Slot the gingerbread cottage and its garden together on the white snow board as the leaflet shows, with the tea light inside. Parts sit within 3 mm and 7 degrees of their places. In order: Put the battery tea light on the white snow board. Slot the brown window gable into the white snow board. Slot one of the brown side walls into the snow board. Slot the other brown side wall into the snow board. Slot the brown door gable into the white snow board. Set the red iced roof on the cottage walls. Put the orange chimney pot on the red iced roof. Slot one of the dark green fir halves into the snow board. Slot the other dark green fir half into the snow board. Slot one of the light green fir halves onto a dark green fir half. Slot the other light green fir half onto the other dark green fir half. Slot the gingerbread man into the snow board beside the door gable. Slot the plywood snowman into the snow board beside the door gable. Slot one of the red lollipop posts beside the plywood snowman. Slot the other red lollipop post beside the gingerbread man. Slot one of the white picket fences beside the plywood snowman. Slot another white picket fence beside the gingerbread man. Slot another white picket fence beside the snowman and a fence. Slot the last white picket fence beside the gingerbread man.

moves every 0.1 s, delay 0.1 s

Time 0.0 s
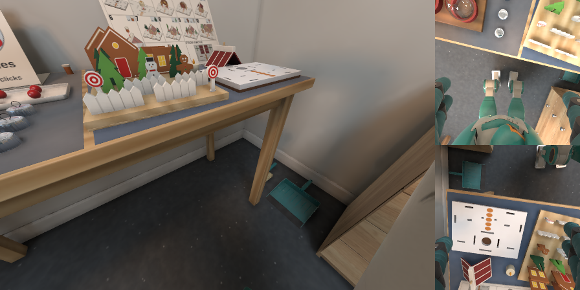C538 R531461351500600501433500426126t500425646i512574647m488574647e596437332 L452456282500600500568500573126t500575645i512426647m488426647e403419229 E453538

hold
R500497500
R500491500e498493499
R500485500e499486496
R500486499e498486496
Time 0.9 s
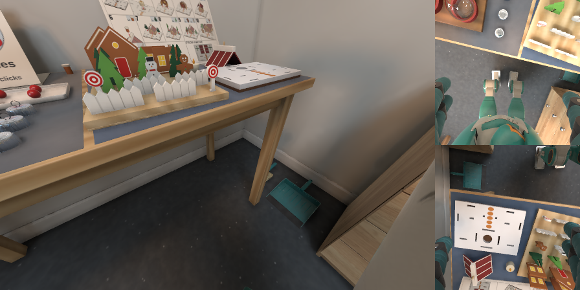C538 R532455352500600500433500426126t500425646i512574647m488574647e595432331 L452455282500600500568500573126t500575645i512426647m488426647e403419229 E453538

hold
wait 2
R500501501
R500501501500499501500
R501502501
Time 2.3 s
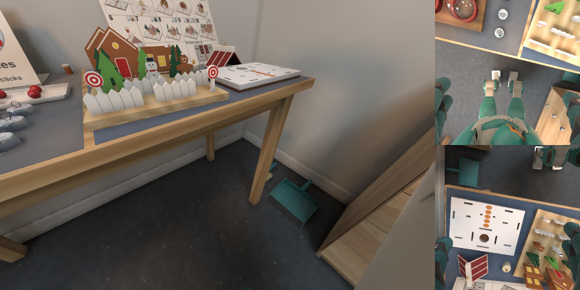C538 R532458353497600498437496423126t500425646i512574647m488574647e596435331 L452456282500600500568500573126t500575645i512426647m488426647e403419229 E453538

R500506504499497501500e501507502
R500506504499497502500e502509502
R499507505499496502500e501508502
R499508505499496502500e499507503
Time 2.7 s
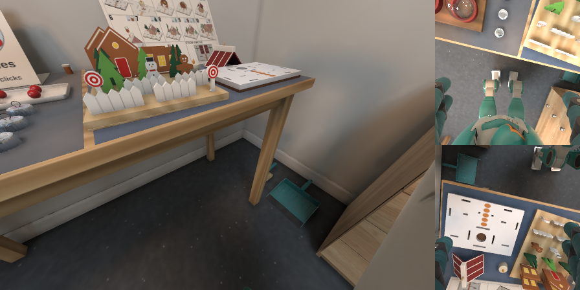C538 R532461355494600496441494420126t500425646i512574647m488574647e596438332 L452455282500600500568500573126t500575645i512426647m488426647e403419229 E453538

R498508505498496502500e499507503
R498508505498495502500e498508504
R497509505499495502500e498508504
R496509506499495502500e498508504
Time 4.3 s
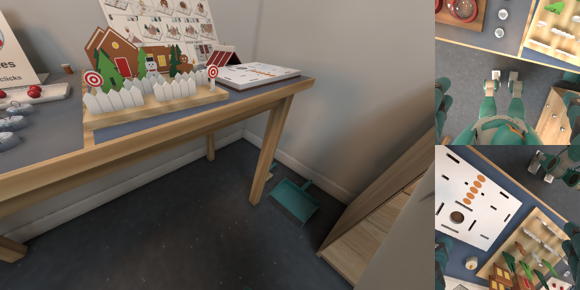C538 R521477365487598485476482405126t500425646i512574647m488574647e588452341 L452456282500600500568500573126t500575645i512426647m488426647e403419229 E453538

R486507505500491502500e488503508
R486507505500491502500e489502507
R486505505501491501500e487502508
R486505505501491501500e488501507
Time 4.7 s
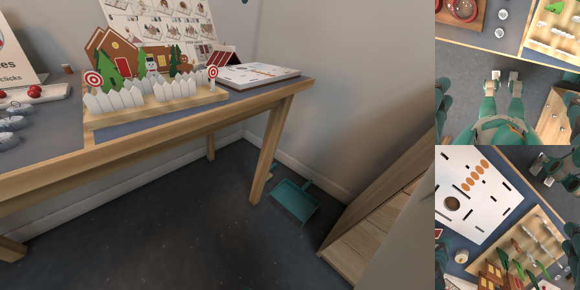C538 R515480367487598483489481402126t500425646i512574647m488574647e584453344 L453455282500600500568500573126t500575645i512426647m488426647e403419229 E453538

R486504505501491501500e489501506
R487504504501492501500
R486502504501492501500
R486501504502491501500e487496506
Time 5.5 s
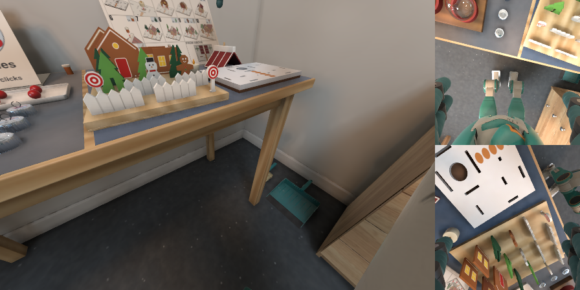C538 R504482371490598484515485402126t500425646i512574647m488574647e573452350 L453456282500600500568500573126t500575645i512426647m488426647e403419229 E453538

R490497504503492500500e492492502
R491497504503492500500e491490502
R492497504503493499500e491492502
R493496504503494499500e493492501
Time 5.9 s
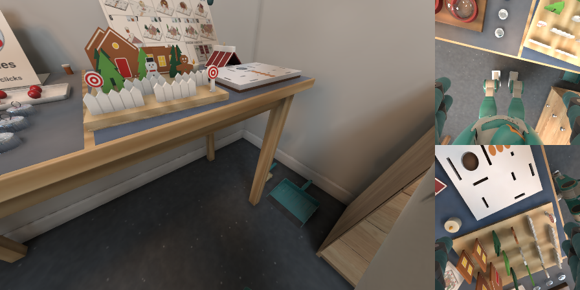C538 R500481373493599487526489404126t500425646i512574647m488574647e569448351 L452456282500600500568500573126t500575645i512426647m488426647e403419229 E453538

R494496505502494499500e492490501
R495495505502494500500e494489500
R495495504503495500500e495491500
R496495504503495499500e495493500
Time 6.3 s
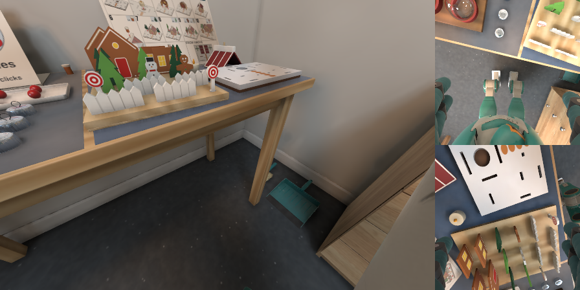C538 R497479375495599490534492406126t500425646i512574647m488574647e565444351 L452456282500600500568500573126t500575645i512426647m488426647e403419229 E453538

R497495504503495499500e494490500
R498495504503496499500e497492499
R498495504503496499500e497492499
R498496504502496499500e497493499
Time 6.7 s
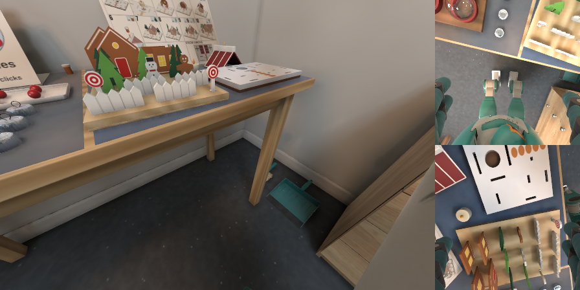C538 R495476374497600494539496408126t500425646i512574647m488574647e562439348 L450454279500600500568500573126t500575645i512426647m488426647e400417227 E453538

R499495504502497499500e497493499
R500496503502497499500e499492498
R500495503502497500500e500493498
R500495503502498500500e499495499
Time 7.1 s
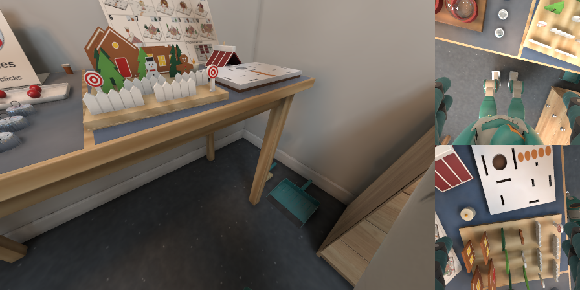C538 R496475378498600497545498411126t500425646i512574647m488574647e562437351 L452455282500600500568500573126t500575645i512426647m488426647e403419229 E453538

R500496503502498499500e499496499
R500497503502498499500e499496499
R500498502e499496499
R501498501501499500500e500496499
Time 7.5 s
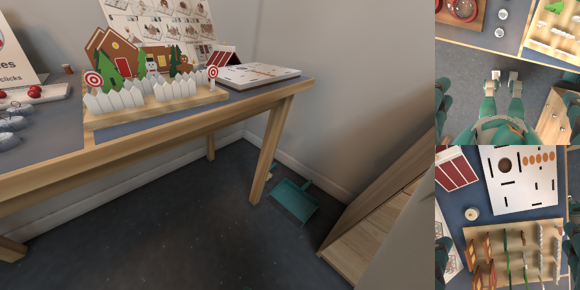C538 R496474380499600499547500412126t500425646i512574647m488574647e562435350 L452456282500600500568500573126t500575645i512426647m488426647e403419229 E453538

R501498501e500496499
R501498501501499499500
R500499501
hold
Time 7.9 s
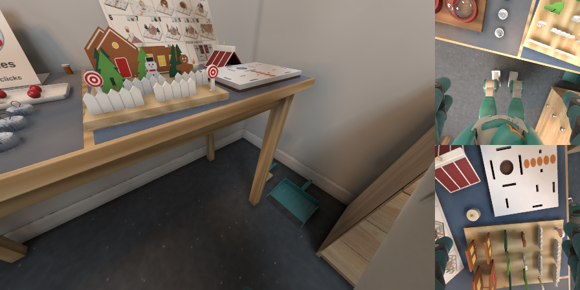C538 R496473380500600501548500413126t500425646i512574647m488574647e562434350 L452456282500600500568500573126t500575645i512426647m488426647e403419229 E453538

hold
hold
E503493
E513471
E528440
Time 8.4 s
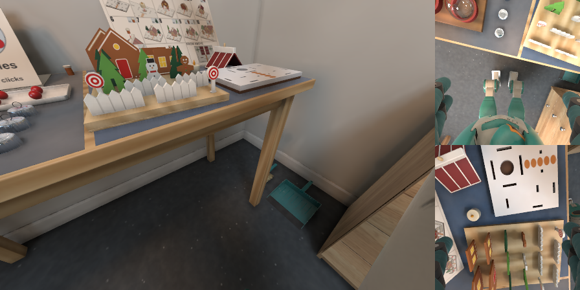C538 R495472377500600501548500412126t500425646i512574647m488574647e560433346 L450454279500600500569500573126t500575645i512426647m488426647e400418227 E453537

E540413
E544405
E537418
E524448
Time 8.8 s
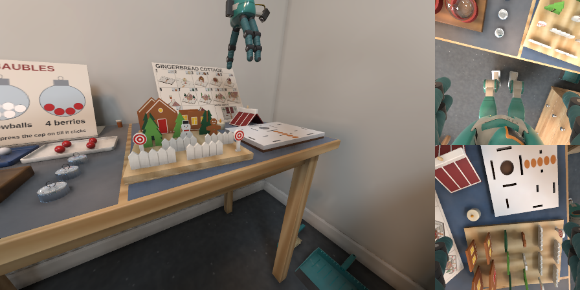C521 R522480376500600501535500406126t500425646i512574647m488574647e581441336 L463462285500600500578500562126t500575645i512426647m488426647e406426241 E462518

hold
hold
hold
hold
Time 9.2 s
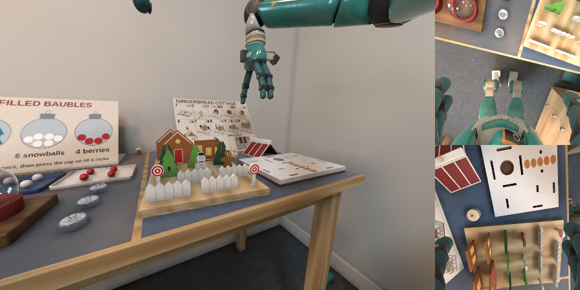C510 R527484373500600501526500404126t500425646i512574647m488574647e583445328 L461466287500600500583500555126t500575645i512426647m488426647e401430248 E466510

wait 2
R498503504t500505500i500495500m500495500 L495500496
R496507508t500512500i500488500m500488500 L490500492e491494487
R493514512500500501500t500511500i500489500m500489500 L482500487e485493479
R491521516t500510499i500490499m500490499 L476500483e480497475
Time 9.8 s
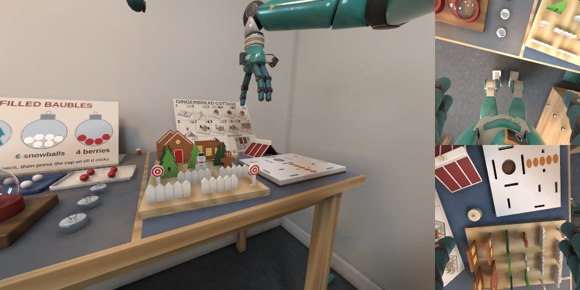C509 R527485374500600500526500404119t500431646i512568647m488568647e582445328 L459466286500600500584500555126t500575645i512426647m488426647e399429246 E466510

R488528520t500507499i500489499m500489499 L469501477e475503471
R486533524t500506500i500489500m500489500 L464501473e472506466
R485538526t500506500i500488500m500488500 L460501470e471508461
R485540526t500506500i500487500m500487500 L459501469e473510458
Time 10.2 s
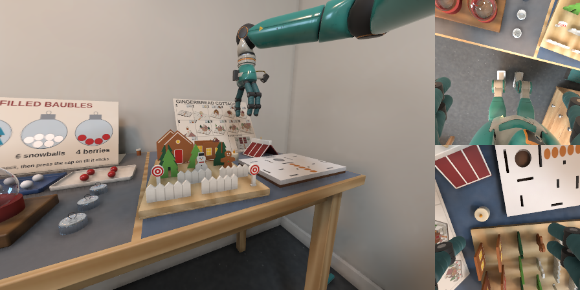C509 R522496383500600500526500404094t500442645i512553646m488553646e576448332 L446467276500600501584500555126t500575645i512426647m488426647e388429233 E466510

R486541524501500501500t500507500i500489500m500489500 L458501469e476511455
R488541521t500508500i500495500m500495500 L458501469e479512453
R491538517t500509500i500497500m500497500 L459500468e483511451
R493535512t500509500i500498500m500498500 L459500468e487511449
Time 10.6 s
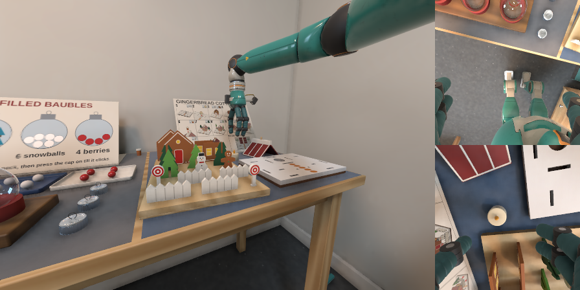C509 R516514393499600500526501404074t500450646i512541647m488541647e566455337 L428467263500600501584500555126t500575645i512426647m488426647e377434214 E466510

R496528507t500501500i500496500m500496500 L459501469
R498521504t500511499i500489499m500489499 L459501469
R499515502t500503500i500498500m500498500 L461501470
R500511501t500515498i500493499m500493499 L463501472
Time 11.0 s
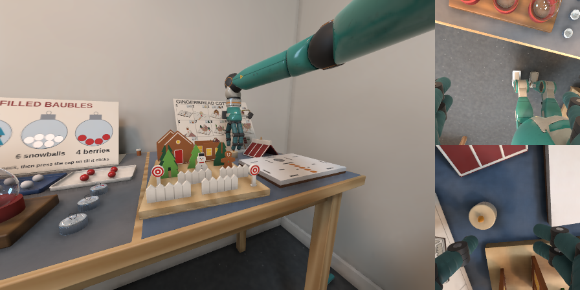C509 R514527397499600501527501404062t500458645i512536646m488536646e562461339 L410468250500600501584499555126t500575645i512426647m488426647e373439191 E466510

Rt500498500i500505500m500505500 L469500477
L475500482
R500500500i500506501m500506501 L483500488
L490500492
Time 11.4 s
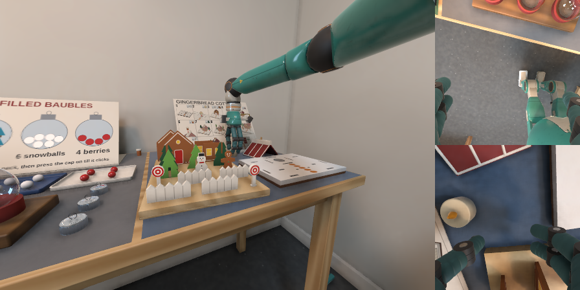C509 R514529397499600501527501404056t500462645i512536646m488536646e562462340 L396468239500600501584500555126t500575645i512426647m488426647e374443176 E466510

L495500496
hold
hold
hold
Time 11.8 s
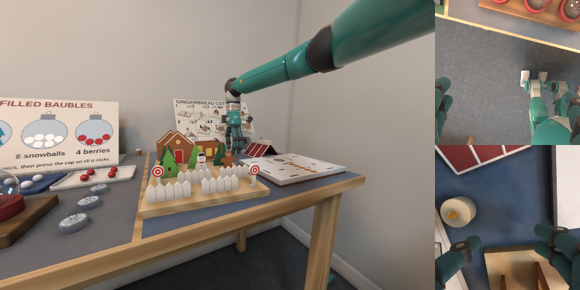C509 R514529397499600501527501404062t500460645i512539647m488539647e562462340 L393468237500600500584500555126t500575645i512426647m488426647e375443173 E466510

R500494500
R500486500
R500477500
R500469500
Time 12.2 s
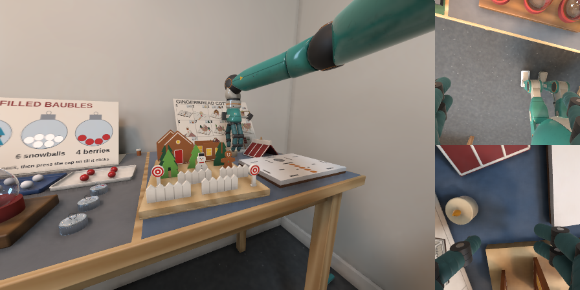C509 R514526397499600501526501404062t500460645i512539647m488539647e562461339 L393468237500600500584500555126t500575645i512426647m488426647e375443173 E466510

R500463500
R500462500
R500467500
R500475499
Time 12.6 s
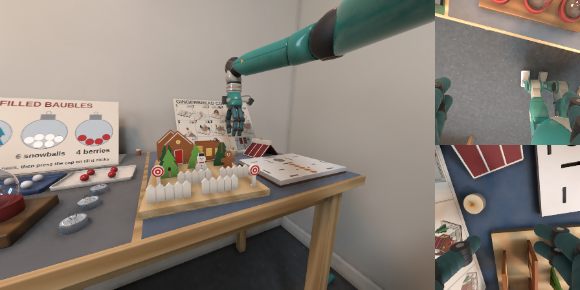C509 R514510397499600501526502404062t500460645i512539647m488539647e562456339 L393468237500600500584500555126t500575645i512426647m488426647e375443173 E466510

R501486495
R502494492
R503498489
R503499489
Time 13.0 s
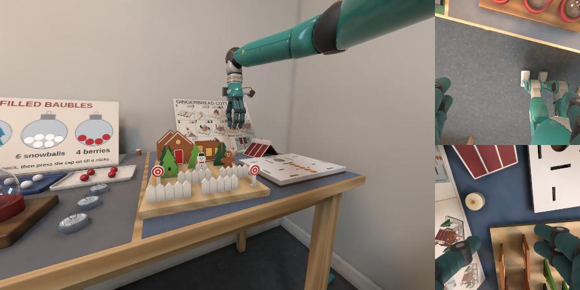C509 R515505395499600501526502404062t500460645i512539647m488539647e563453338 L393468237500600500584500555126t500575645i512426647m488426647e375443173 E466510

hold
R501501498499500500500
hold
hold
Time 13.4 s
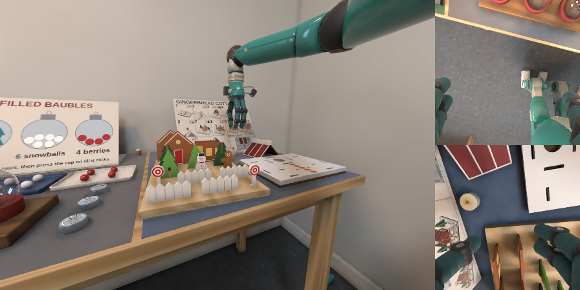C509 R515505392499600501526501404062t500460645i512539647m488539647e566452337 L393468237500600500584500555126t500575645i512426647m488426647e375443173 E466510

B501500499
B509500495
B524500488
B540499481
B549499476
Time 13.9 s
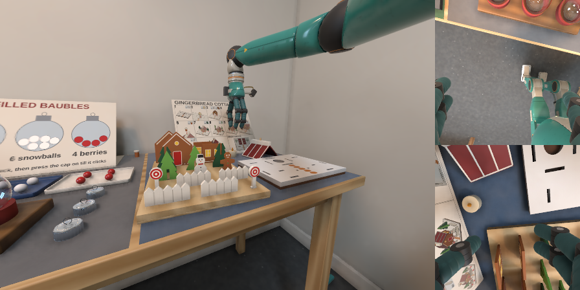C511 R521506391499600501527501404062t500460645i512539647m488539647e571455337 L400470235499600501583500555126t500575645i512426647m488426647e381445172 E466510

B551499475
B545499478
B532499484
B515499492
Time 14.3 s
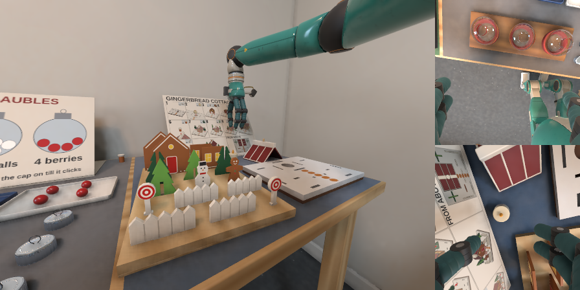C510 R514504391499600500528501404062t500460645i512539647m488539647e566452336 L394467235500600500583500556126t500575645i512426647m488426647e377443170 E466510

hold
hold
hold
hold
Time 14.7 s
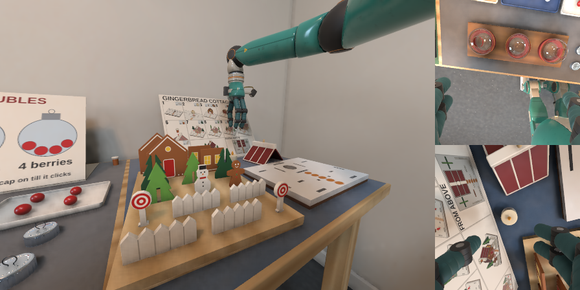C510 R517505391499600501527501404062t500460645i512539647m488539647e567453337 L396468235500600500583500556126t500575645i512426647m488426647e378443171 E466510

hold
hold
hold
R500494500
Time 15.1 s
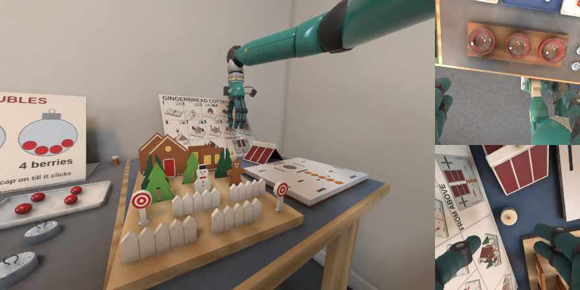C510 R516505392499600501527501404062t500460645i512539647m488539647e567453337 L396468236500600500583500556126t500575645i512426647m488426647e378443171 E466510

R500488500500499500500
R500484500500496500500
R499484500500493500500
R499488500500490500500
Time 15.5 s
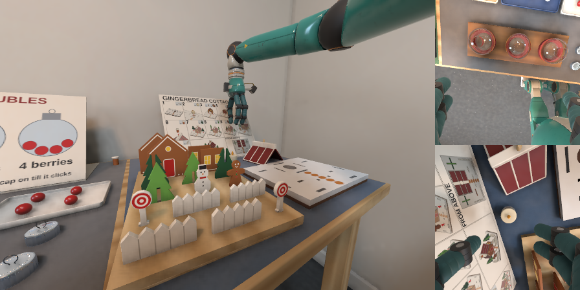C510 R517501392499600500530501404062t500460645i512539647m488539647e567451337 L396468236500600500583500556126t500575645i512426647m488426647e378443171 E466510

R499493500500487500500
R500499499500485500500
R500503499500483500500
R500506500500482500500
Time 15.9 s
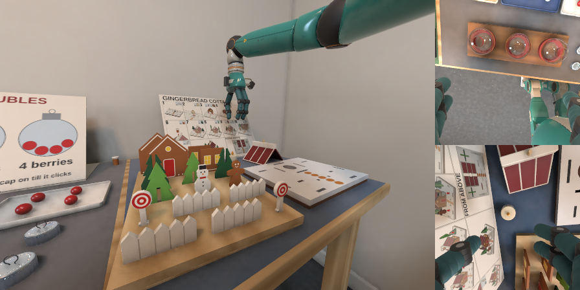C510 R516497392499600500547501412062t500460645i512539647m488539647e566450337 L396468236500600500583500556126t500575645i512426647m488426647e378443171 E466510

R499508500501481500500
R499509499501481500500
R500509499500482500500
R499509500500482500500
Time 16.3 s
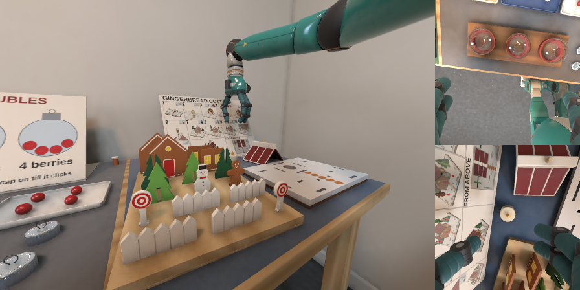C510 R516500391499600501569501428062t500460645i512539647m488539647e567452337 L396468236500600500583500556126t500575645i512426647m488426647e378443171 E466510

R499509500500482500500
R499509499500482500500
R499509499500482500500
R500509499500482500500
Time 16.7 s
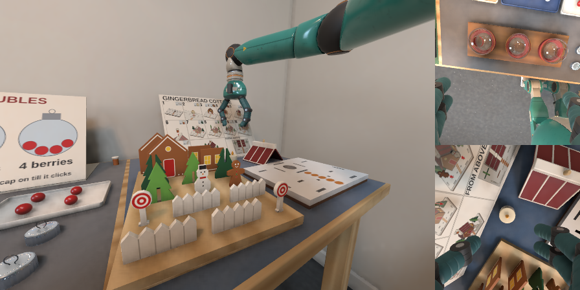C510 R515504391499600500586501449062t500460645i512539647m488539647e567454337 L396468236500600500583500556126t500575645i512426647m488426647e378443171 E466510

R499509499500482500500
R499509500500482500500
R499509500500482501500
R499509500501482501500e503500499
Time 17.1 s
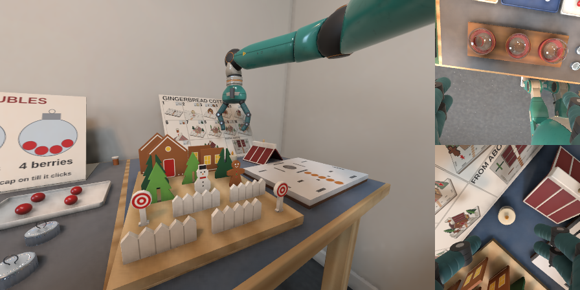C510 R515508391500600500597500475062t500460645i512539647m488539647e567455338 L396468236500600500583500556126t500575645i512426647m488426647e378443171 E466510

R500509499501482500500
R499509499500482500500
R499510500500482500500
R499512500500482500500
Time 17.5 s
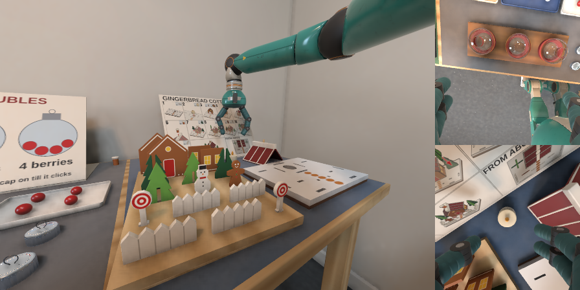C510 R515512391499600501600501502062t500460645i512539647m488539647e568456338 L396468236500600500583500556126t500575645i512426647m488426647e378443171 E466510

R500516499500483500500
R500520499500485500500
R500523499500487500500
R499523500500491500500
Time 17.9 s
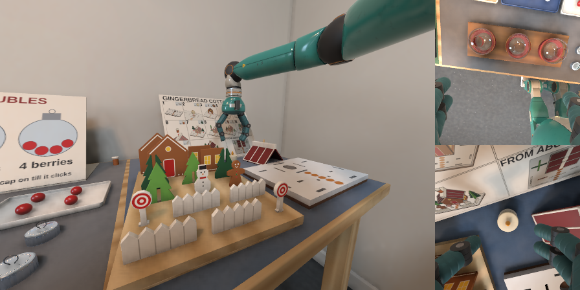C510 R515519391500600501596500527062t500460645i512539647m488539647e568459338 L396468236500600500583500556126t500575645i512426647m488426647e378443171 E466510

R500521500500495500500
R500517500
R500512500
R500506500
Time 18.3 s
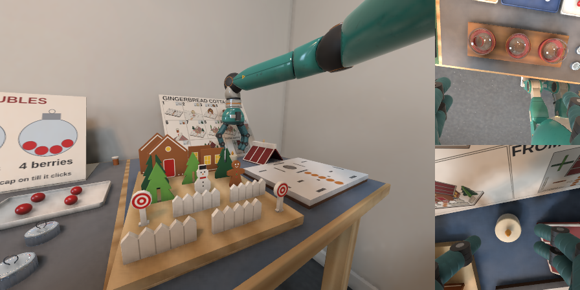C510 R515528390500600500593500536062t500460645i512539647m488539647e568462339 L396468236500600500583500556126t500575645i512426647m488426647e378443171 E466510

hold
hold
hold
R500504500
R499507500
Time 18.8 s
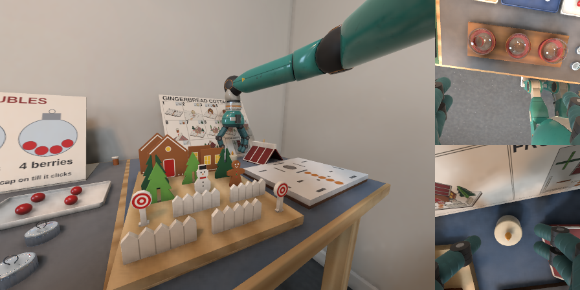C510 R515529390500600500593500536062t500460645i512539647m488539647e568463339 L396468236500600500583500556126t500575645i512426647m488426647e378443171 E466510

R499510500
R500511500501499500500
R500510500
R500506500500500500500
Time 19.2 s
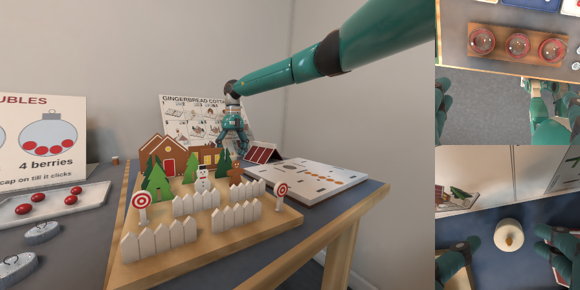C510 R514533390500600501593500537062t500460645i512539647m488539647e568465339 L396468236500600500583500556126t500575645i512426647m488426647e378443171 E466510

R500503500
hold
hold
hold
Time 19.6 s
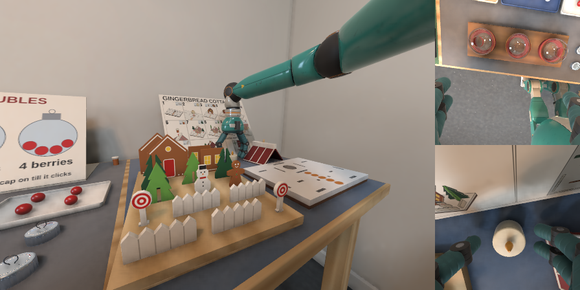C510 R514535390500600501593500537062t500460645i512539647m488539647e567465339 L396468236500600500583500556126t500575645i512426647m488426647e378443171 E466510

Rt500505501i500495500m500495500
hold
Rt500505500i500495500m500495500
Rt500505500i500495500m500495500
Rt500505500i500495500m500495500
